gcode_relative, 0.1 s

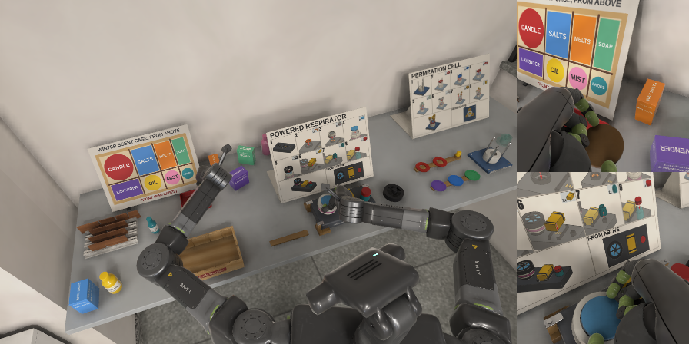R 566 32 90, 26 47 -85, 89 -46 2, 29, tips 16 17 107, 16 77 108, 6 44 66, -10 41 59, -22 41 53. L 605 450 163, 47 -18 -87, -34 -94 1, 29, tips 16 -17 107, 16 -77 108, 6 -45 65, -10 -42 59, -22 -41 53. Base. Camera -163 139 1053, 66 13 -74, 10 -99 -8

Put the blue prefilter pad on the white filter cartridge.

T1 G91 G1 X0.2 Y0.3 Z-0.4 A0.0 B0.0 C0.0 S25.7
T1 M100 (thumb) 0.5 -1.4 0.0
T1 M100 (index) -0.5 2.2 0.6
T2 G91 G1 X0.0 Y0.0 Z0.0 A0.0 B0.0 C0.0 S13.5
